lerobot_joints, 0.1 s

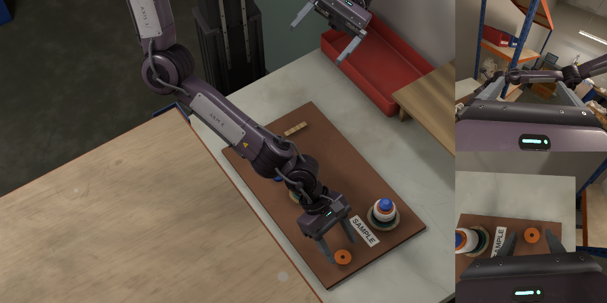R joints 30 8 -49 51 -12 -34 -139, 619 -33 50, 53 19 -82, 33 -94 0, 60. L joints -38 0 20 136 -76 5 -149, 316 58 379, 48 -88 -7, -82 -47 31, 110. Torso joints 905. Base. Camera 1231 -412 1429, -57 15 -81, 38 92 -10
{"right_j1.pos": 30.1, "right_j2.pos": 7.7, "right_j3.pos": -49.3, "right_j4.pos": 51.0, "right_j5.pos": -11.8, "right_j6.pos": -34.3, "right_j7.pos": -138.6, "right_grip.pos": 54, "left_j1.pos": -37.6, "left_j2.pos": 0.0, "left_j3.pos": 19.9, "left_j4.pos": 136.2, "left_j5.pos": -76.1, "left_j6.pos": 5.3, "left_j7.pos": -149.0, "left_grip.pos": 100, "t1.pos": 904.8, "forward.pos": 0.0, "left.pos": 0.0, "turn_left.pos": 0.0}

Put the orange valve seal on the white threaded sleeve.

{"right_j1.pos": 30.5, "right_j2.pos": 7.3, "right_j3.pos": -49.5, "right_j4.pos": 49.8, "right_j5.pos": -11.6, "right_j6.pos": -33.6, "right_j7.pos": -138.7, "right_grip.pos": 54, "left_j1.pos": -37.5, "left_j2.pos": 0.0, "left_j3.pos": 19.9, "left_j4.pos": 136.2, "left_j5.pos": -76.1, "left_j6.pos": 5.3, "left_j7.pos": -149.0, "left_grip.pos": 100, "t1.pos": 904.8, "forward.pos": 0.1, "left.pos": 0.0, "turn_left.pos": 0.0}
